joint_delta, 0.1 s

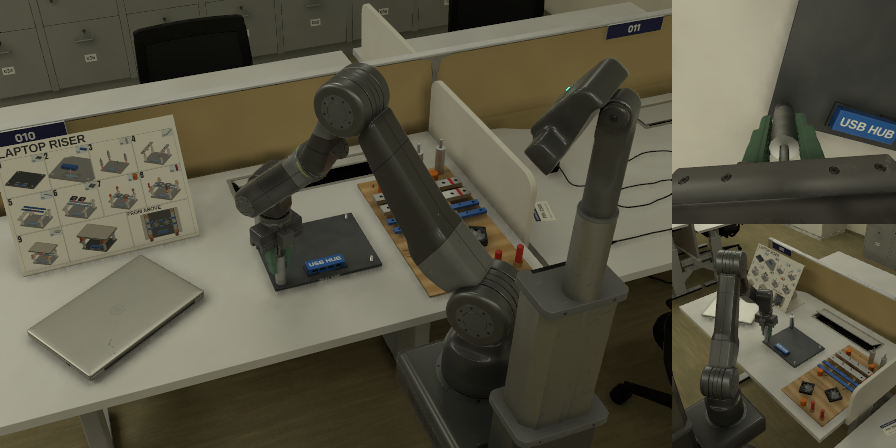R joints -40 46 87 0 47 -161, 489 278 62, 0 0 -100, 36 -93 0, 25. Torso joints 454. Base. Camera -843 581 1213, 75 -25 -61, -33 -94 -2

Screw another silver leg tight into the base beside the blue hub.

R499500499501501780492 B500500500
